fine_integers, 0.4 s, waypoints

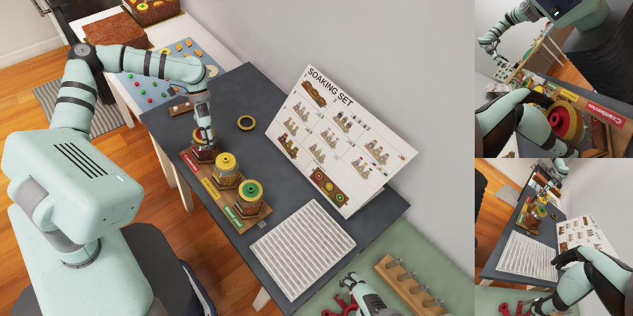R 442 -371 1053, 0 0 -100, 51 86 0, 67, tips 13 0 104, 20 79 106, 6 79 106. L 460 243 968, 0 0 -100, 25 97 0, 73, tips 14 4 105, 19 -82 106, 5 -82 105. Base. Camera 189 -282 1745, 33 42 -84, 81 -59 2
44203,-37064,105264,8379,30261,-50,6665,1279,-23,10446,1963,7858,10564,560,7946,10564,45961,24311,96808,-3976,-31131,6,7326,1393,391,10485,1941,-8164,10624,462,-8227,10527,0,0,0

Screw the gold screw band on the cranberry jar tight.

44173,-37027,105291,8379,30257,-58,6672,1284,-27,10445,1960,7875,10562,555,8019,10549,45861,24513,96764,8484,-30250,-116,7638,1278,538,10477,1944,-8346,10529,564,-8432,10531,-92,0,1
